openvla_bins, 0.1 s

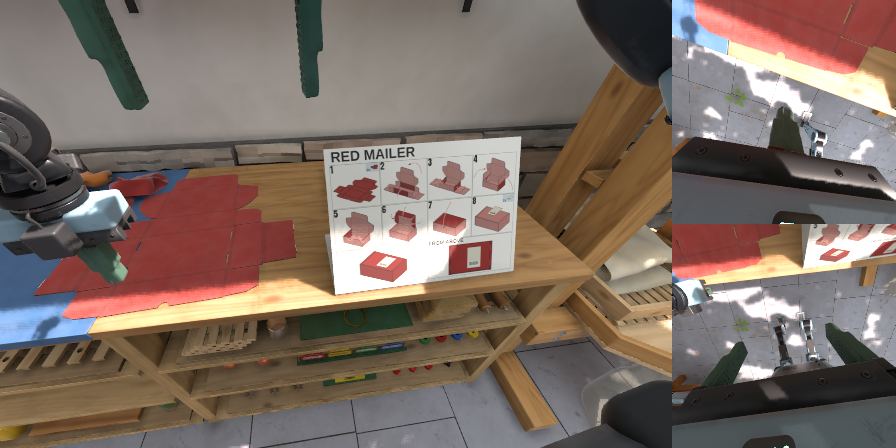R -79 -101 179, 0 76 65, 97 -17 19, 110. L -319 70 364, -1 76 65, 97 -15 19, 0. Base. Head -15 41. Camera 472, 0 -76 -65

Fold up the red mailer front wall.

128 128 128 128 128 128 255 128 128 128 128 128 128 0 129 132 127 128 128
